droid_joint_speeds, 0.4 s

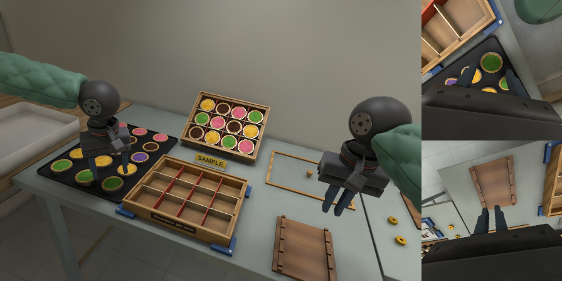R joints 92 106 -73 121 99 -106 38, 432 -676 143, 0 0 -100, 36 93 0, 14. L joints 109 14 -101 110 104 -78 115, 599 -156 65, 1 0 -100, -39 92 0, 64. Torso joints 454. Camera 82 -357 513, 84 -10 -53, -4 -99 11

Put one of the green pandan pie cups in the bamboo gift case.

[0.00, 0.00, 0.00, 0.00, 0.00, 0.00, 0.00, 0.87, -0.02, -0.03, -0.05, 0.03, -0.05, 0.06, 0.09, 0.42, 0.000]
